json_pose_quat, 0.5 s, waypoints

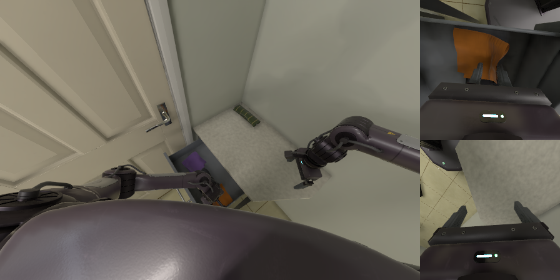R 379 -311 953, 0 0 -100, 100 9 0, 110. L 270 14 699, 5 -4 -100, -71 71 -7, 32. Base. Head 9 57. Camera 123 9 1530, 53 8 -84, 15 -99 0
{"right": {"position": [0.379, -0.311, 0.953], "rotation": [0.001, -0.675, -0.738, 0.000], "gripper": 0.110}, "left": {"position": [0.270, 0.014, 0.699], "rotation": [0.014, -0.382, 0.923, -0.030], "gripper": 0.032}, "base": [0.000, 0.000, 0.000], "head": [0.152, 0.998]}

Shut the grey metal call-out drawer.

{"right": {"position": [0.379, -0.312, 0.953]}, "left": {"position": [0.263, 0.065, 0.808], "rotation": [0.071, -0.377, 0.908, -0.171]}}
